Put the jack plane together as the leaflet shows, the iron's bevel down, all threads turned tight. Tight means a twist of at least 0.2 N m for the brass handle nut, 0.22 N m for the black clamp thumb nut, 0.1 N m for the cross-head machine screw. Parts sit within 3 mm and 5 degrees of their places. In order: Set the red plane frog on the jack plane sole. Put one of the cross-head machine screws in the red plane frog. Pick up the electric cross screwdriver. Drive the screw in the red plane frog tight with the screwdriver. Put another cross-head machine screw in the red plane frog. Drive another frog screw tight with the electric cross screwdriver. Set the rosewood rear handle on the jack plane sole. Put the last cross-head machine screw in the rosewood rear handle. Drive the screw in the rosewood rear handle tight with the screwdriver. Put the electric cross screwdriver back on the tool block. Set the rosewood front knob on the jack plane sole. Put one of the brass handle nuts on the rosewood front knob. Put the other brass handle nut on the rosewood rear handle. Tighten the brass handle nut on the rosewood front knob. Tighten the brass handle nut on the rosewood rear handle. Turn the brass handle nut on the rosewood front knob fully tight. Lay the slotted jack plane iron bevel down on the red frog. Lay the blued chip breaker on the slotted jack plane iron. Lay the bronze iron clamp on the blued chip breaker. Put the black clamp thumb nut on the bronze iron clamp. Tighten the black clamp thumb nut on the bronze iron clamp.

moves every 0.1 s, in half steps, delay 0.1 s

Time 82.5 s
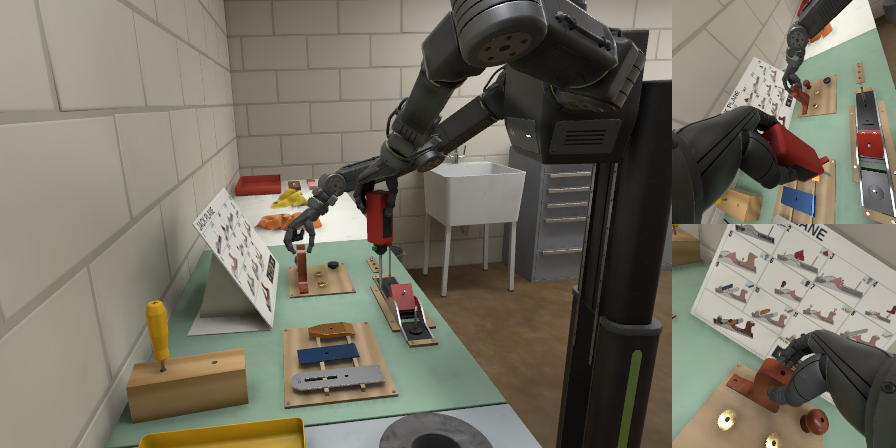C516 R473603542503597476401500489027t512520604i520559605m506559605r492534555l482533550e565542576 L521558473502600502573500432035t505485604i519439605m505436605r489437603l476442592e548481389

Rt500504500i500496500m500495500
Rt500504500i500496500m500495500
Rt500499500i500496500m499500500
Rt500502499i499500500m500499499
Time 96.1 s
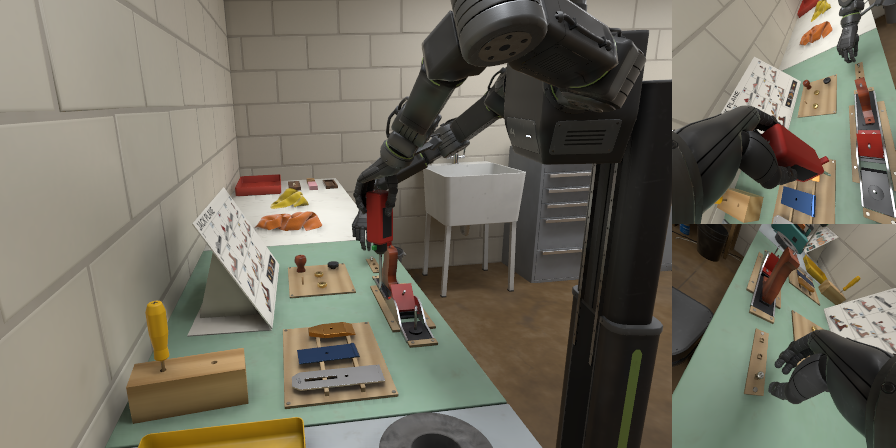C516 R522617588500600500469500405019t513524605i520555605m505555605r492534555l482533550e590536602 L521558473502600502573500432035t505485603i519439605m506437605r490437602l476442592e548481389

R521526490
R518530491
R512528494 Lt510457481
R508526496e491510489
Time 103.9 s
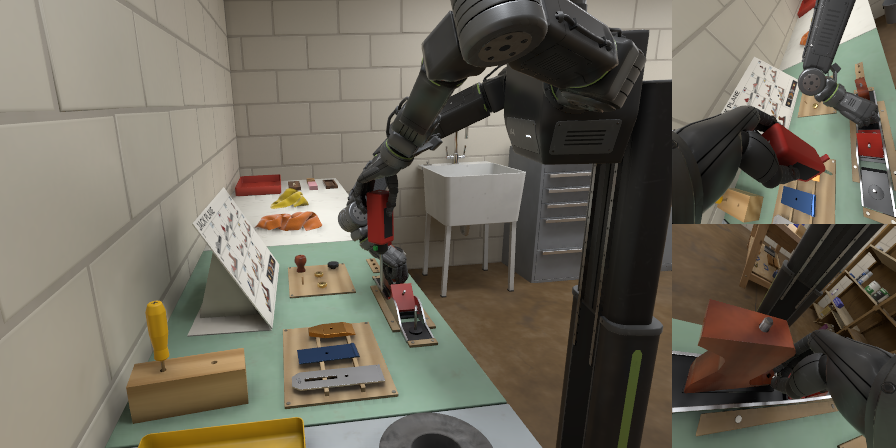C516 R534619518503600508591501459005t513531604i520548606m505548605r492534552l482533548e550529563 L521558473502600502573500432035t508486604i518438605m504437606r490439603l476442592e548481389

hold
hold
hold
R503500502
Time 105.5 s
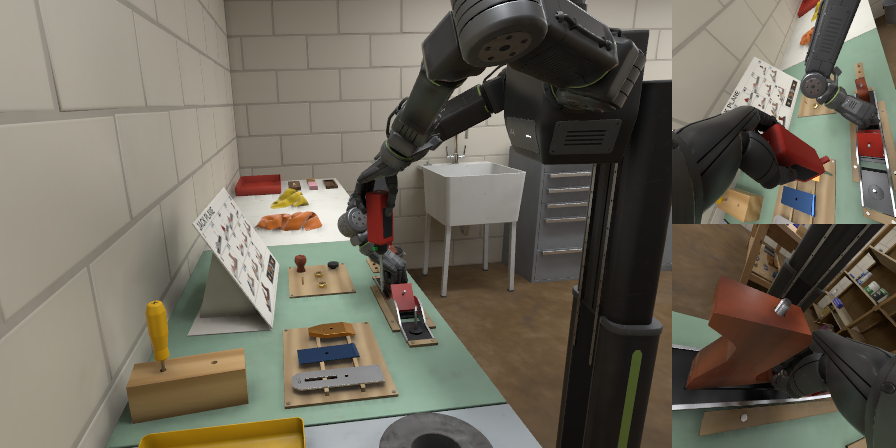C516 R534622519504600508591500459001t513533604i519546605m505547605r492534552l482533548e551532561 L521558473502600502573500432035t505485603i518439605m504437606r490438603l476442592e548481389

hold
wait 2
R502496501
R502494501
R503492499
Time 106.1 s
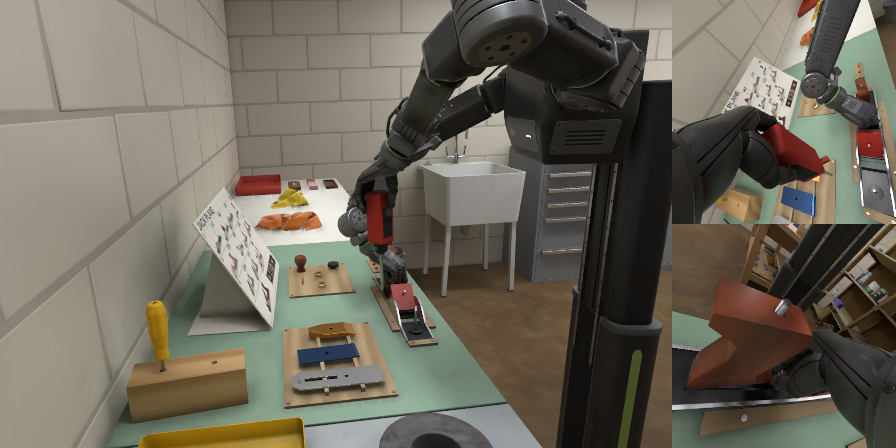C516 R534622519504600508591500459001t513533604i519546605m505547605r492534552l482533548e551532561 L521558473502600502573500432035t505485603i518439605m504437606r490438603l476442592e548481389

hold
Rt499502501i501496500m500496501r500499503l500500502
hold
R503498502i500496500m500496500
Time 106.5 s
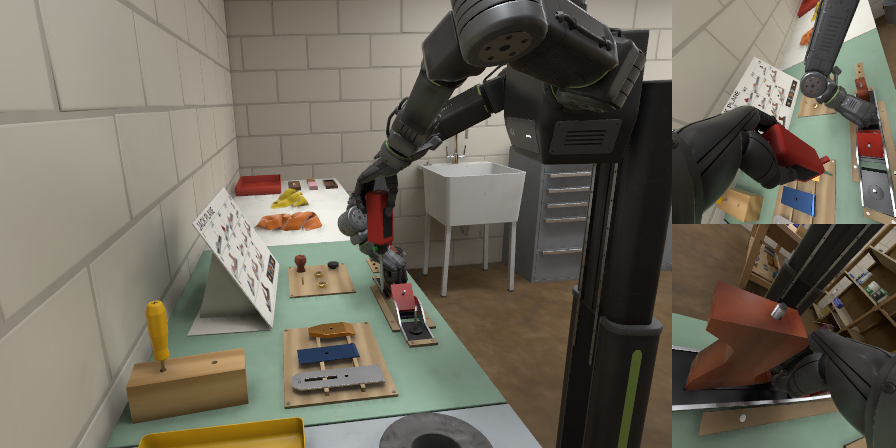C516 R534621519504600508591500459000t513533605i520544605m505545606r492534554l482533549e551532562 L521558473502600502573500432035t505485603i518439605m504437606r490438603l476442592e548481389

Rt500501499i499499499m500499499
Rt500502499m500499499r500501499l500500499
Rt500504499i499498500m500498499
Ri500498500r500500498
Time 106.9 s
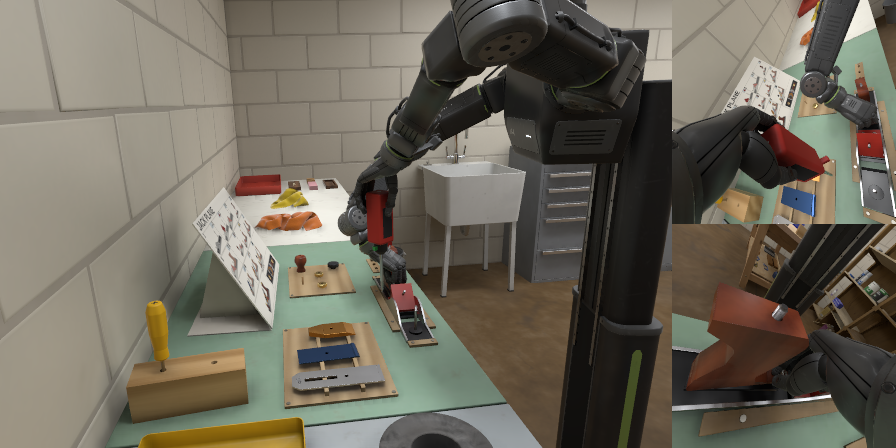C516 R534621519504600508591500459000t513534604i520544605m505544605r492534554l482533549e551531562 L521558473502600502573500432035t505485603i518439605m504437606r490438603l476442592e548481389

Rr500500498l500500499
Ri499496498
Ri500500499
Ri501503501
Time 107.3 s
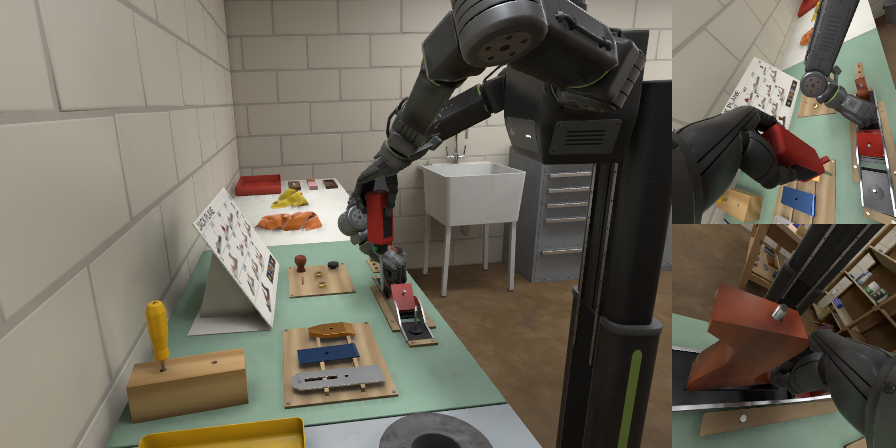C516 R534621519504600508591500459000t512534605i519538604m506544605r492534553l482533548e551531562 L521558473502600502573500432035t505485603i518439605m504437606r490438603l476442592e548481389

Rt501504499i501502501m500497499
hold
hold
hold
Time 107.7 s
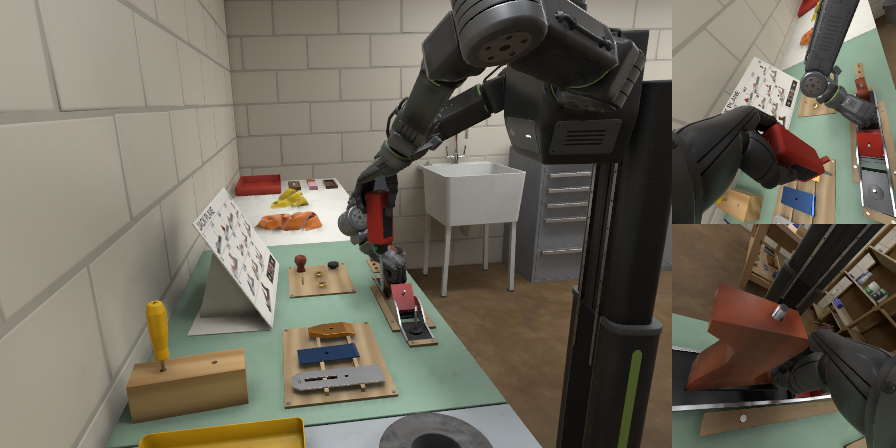C516 R534621519504600508591500459000t512535605i520540605m506544606r492534553l482533548e551531562 L521558473502600502573500432035t505485603i518439605m504437606r490438603l476442592e548481389

R502500504501502503500
R502502504
hold
R502502501500500500500
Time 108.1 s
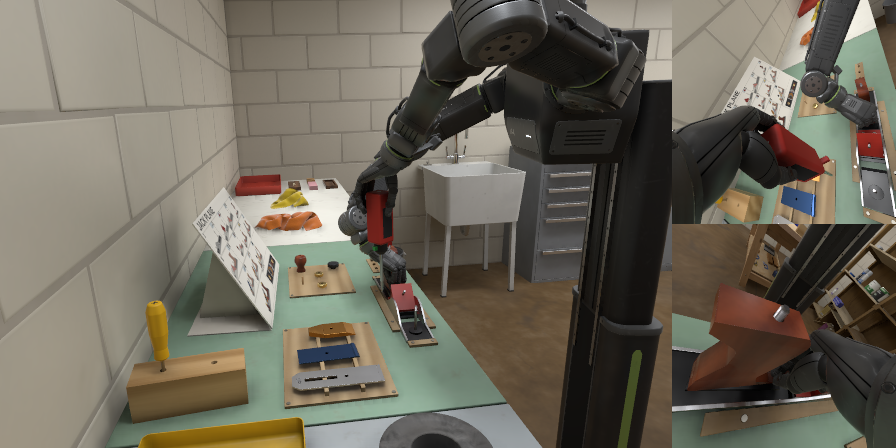C516 R534622519503600508591501459000t512535605i520541605m506544606r492534553l482533548e551531562 L521558473502600502573500432035t505485603i518439605m504437606r490438603l476442592e548481389

R502502501
hold
hold
hold
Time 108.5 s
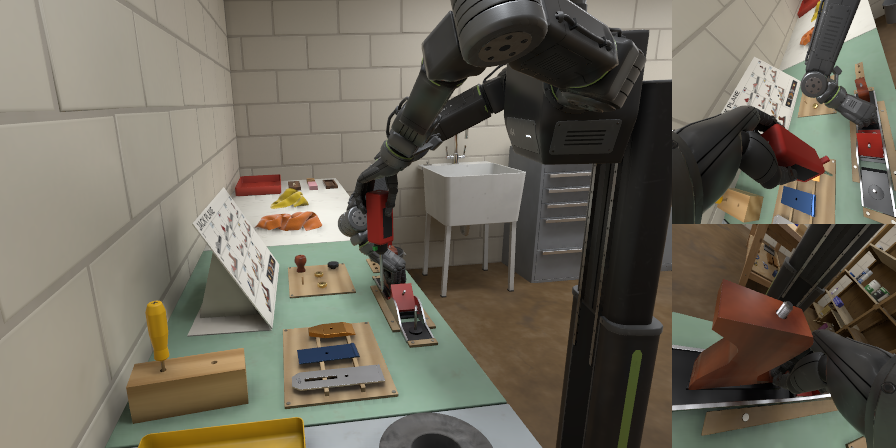C516 R534622519503600508591500459000t512535605i520541605m506544606r492534553l482533548e551532562 L521558473502600502573500432035t505485603i518439605m504437606r490438603l476442592e548481389

hold
Rt501501499i500502500m499499499r500500501
Rt501497500i500506501m500503500r500500502l501500501
Rt501494500i501507500m500506500
Ri501511501m500506500r500500502l500500501
Ri501511500m500505499l500500501
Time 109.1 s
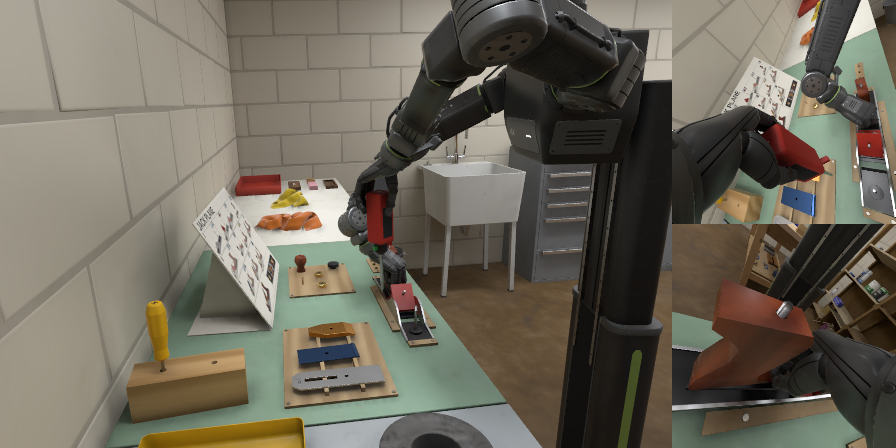C516 R534622519503600508591500459002t513531604i520544606m506548606r492534554l482533549e551532562 L521558473502600502573500432035t505485603i518439605m504437606r490438603l476442592e548481389

Ri500509499l500500501
hold
hold
hold
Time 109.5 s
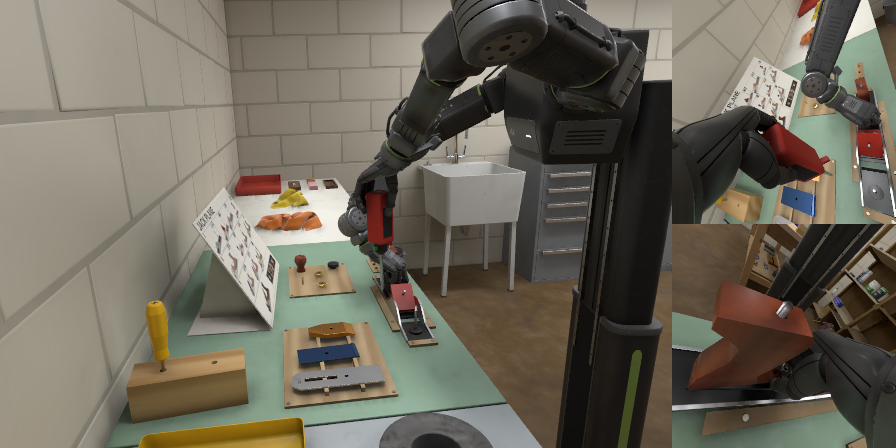C516 R534622519503600508591500459011t513529604i520554605m505552605r492534555l482533550e551532562 L521558473502600502573500432035t505485603i518439605m504437606r490438603l476442592e548481389

Ri500499500m500500501
Ri499498500m500499501 Lt508457481i498524492m500515494r500508498
Ri499497500
Ri499497500
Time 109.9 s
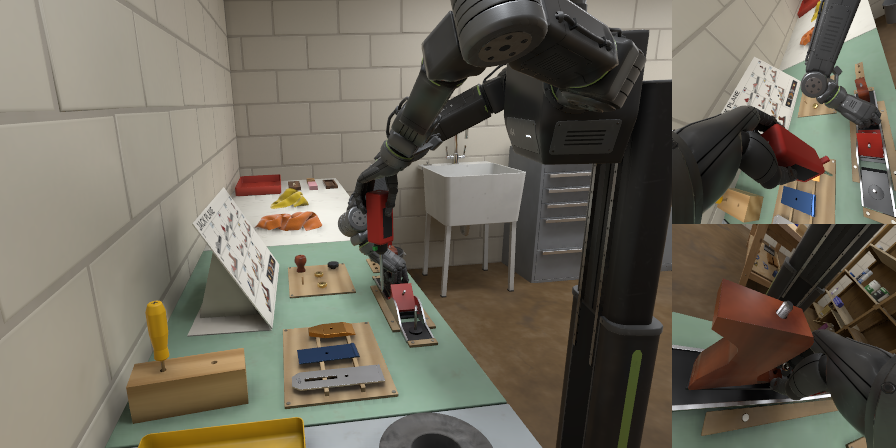C516 R534622519503600508591500459011t513529604i520553605m505551605r492534555l482533550e551532562 L521558473502600502573500432035t505485603i517438605m505437606r489438603l476442592e548481389

Ri500497500
Rm499499500
Ri500498501
hold
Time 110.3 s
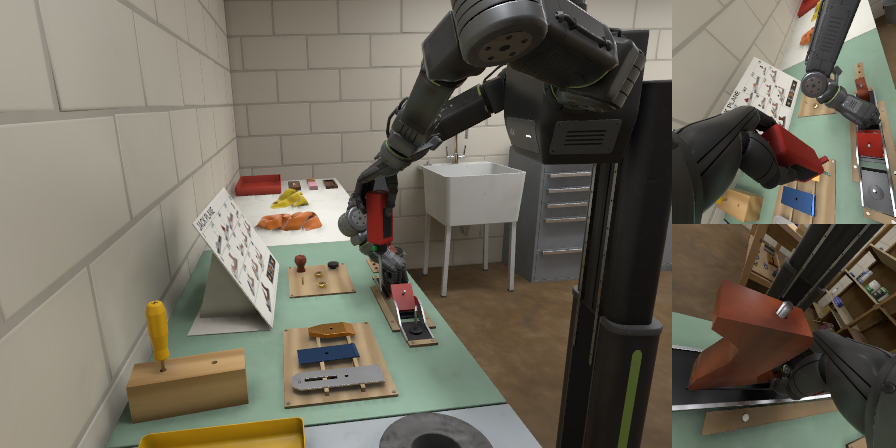C516 R534622519503600508591500459009t513529604i520551605m505550606r492534555l482533550e551532562 L521558473502600502573500432035t505485603i516438605m505437605r489438603l476442592e548481389

hold
Ri500499500
hold
Rm501500500
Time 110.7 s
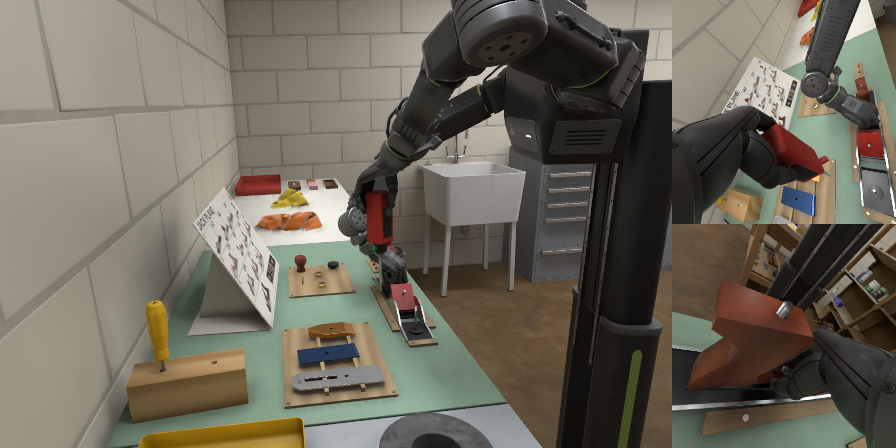C516 R534622519503600508591500459008t513529605i520549606m504550606r492534555l482533550e551532562 L521558473502600502573500432035t505485603i516438605m505437605r489438603l476442592e548481389

hold
Rt500502500i500498500m501498500
Rt500503499i500497499m500498499r500500499 Lt507457481i501524492m500515495r501507499
Rt500503499r500500498l500500499
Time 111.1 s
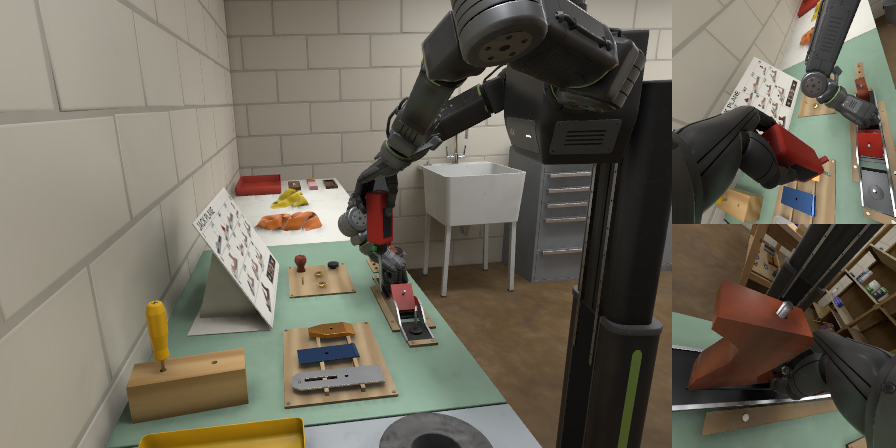C516 R534622519503600508591500459007t513530605i520548606m505549606r492534555l482533550e551532562 L521558473502600502573500432035t505485603i516438605m505437605r489438603l476442592e548481389

Rt500501500i500499500m500499500r499500500l500500501
Ri500501500r500500501
R503496499l500500501
R503490499i500501500
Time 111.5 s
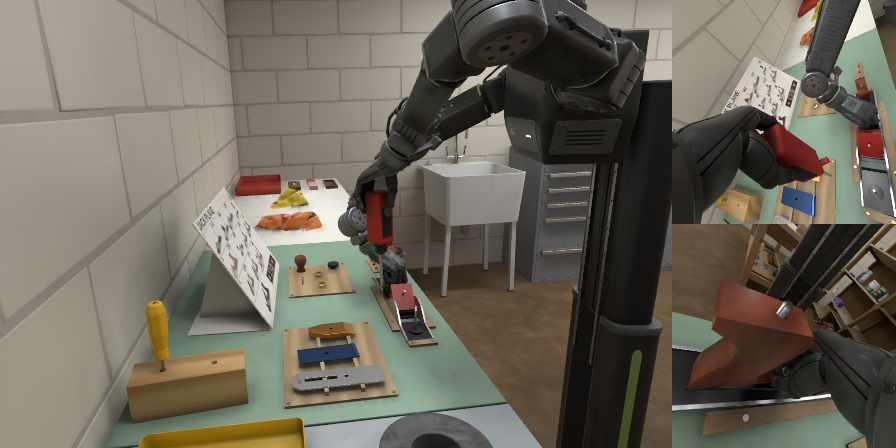C516 R534622519503600508591500459004t513531604i520547605m505548605r492534555l482533550e551532562 L521558473502600502573500432035t503485603i519439605m505436605r489437603l476442592e548481389

R503482499
R503472499
R502460497
R503450492m500499500e490468515
